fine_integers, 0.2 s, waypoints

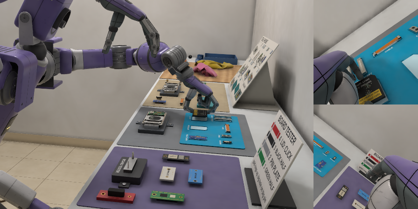R 442 -199 282, 0 0 -100, 100 0 0, 96, tips 15 -12 123, 21 106 124, 4 106 125, -13 107 122. L 651 186 20, 0 -3 -100, -100 7 0, 29, tips 16 -17 107, 16 -78 108, 7 -45 63, -11 -43 56. Base. Camera 554 -1121 396, -4 97 -26, 100 6 4
44207,-19929,28185,22228,22198,16,9600,1493,-1203,12306,2112,10564,12424,394,10632,12533,-1256,10667,12163,65075,18569,2010,21239,-22881,300,2948,1614,-1702,10731,1649,-7789,10771,661,-4511,6297,-1071,-4270,5616,0,0,0

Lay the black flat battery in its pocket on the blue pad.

44202,-19897,28190,22226,22196,13,9600,1492,-1200,12307,2112,10562,12425,393,10631,12533,-1256,10666,12164,65050,18725,1520,20702,-22499,1241,1401,1671,-2262,10538,1725,-7158,10596,665,-4439,6377,-1074,-4273,5609,0,0,1
